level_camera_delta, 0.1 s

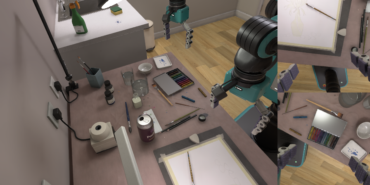R 115 431 753, 0 100 0, -59 0 81, 116. L 213 456 331, 0 100 0, -59 0 81, 116. Camera 1408, -10 69 72, 99 14 0

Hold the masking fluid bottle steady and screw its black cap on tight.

R501521500500500500500 L500522500500500500500
